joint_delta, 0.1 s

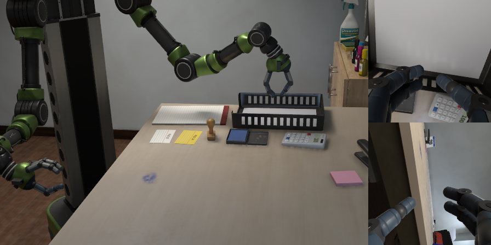R joints 38 12 83 -130 88 97, 595 -345 29, 70 72 0, 0 0 100, 39, tips 0 -29 146, 12 28 147, -12 28 147. L joints 26 38 85 -14 -86 -161, 636 520 128, -1 -1 -100, 65 76 -2, 18, tips 0 18 146, 12 -17 147, -12 -17 147. Torso joints 481. Camera 1964 -700 714, -80 48 -36, 53 84 -6

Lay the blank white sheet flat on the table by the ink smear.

R500499510500505507501t500500501i500500500m500500500 L500503504500494498501t500500500i500500500m500500500 T482
